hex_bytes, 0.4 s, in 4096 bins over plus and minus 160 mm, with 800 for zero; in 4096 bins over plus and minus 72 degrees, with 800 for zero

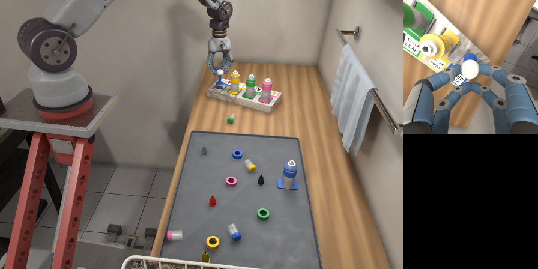R 65 617 1279, 0 100 0, -97 0 -24, 25, tips 18 -21 146, 18 20 146, -18 6 146, -18 -5 146. Base. Camera 739, -1 60 80, 100 1 0

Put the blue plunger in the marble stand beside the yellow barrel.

79B7DB8B17FB7F57EAEA8800800800800800800800800800800800800800800800
